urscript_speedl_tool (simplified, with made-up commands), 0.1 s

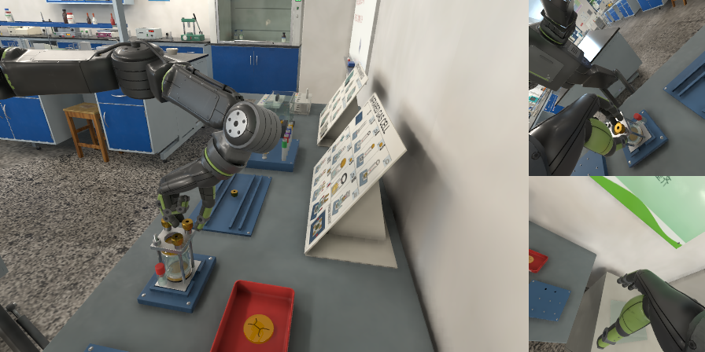R -297 44 41, 0 100 0, 90 0 -44, 96, tips 15 -12 123, 21 106 124, 4 106 125, -13 107 122, -28 104 102. L -133 333 441, -11 99 -8, 95 9 -29, 26, tips 15 -26 125, 24 -67 126, 6 -67 125, -10 -41 60, -21 -40 54. Base. Camera 467, 1 48 88, 100 -1 0

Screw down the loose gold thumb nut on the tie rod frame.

right: speedl(in_tool([-0.004, 0.000, 0.000, 0.00, 0.00, 0.00]), a=5)
right: rq_move(0)
right: set_thumb([0.000, 0.000, 0.000])
right: set_index([0.000, 0.000, 0.000])
right: set_middle([0.000, 0.000, 0.000])
right: set_ring([0.000, 0.000, 0.000])
right: set_little([0.000, 0.000, 0.000])
left: speedl(in_tool([-0.003, -0.005, -0.017, -0.08, -0.06, -0.78]), a=5)
left: rq_move(186)
left: set_thumb([0.000, 0.000, 0.000])
left: set_index([0.000, 0.000, 0.000])
left: set_middle([0.000, 0.000, 0.000])
left: set_ring([-0.010, -0.001, 0.009])
left: set_little([0.000, 0.000, 0.000])
set_base([0.000, 0.000, 0.00])
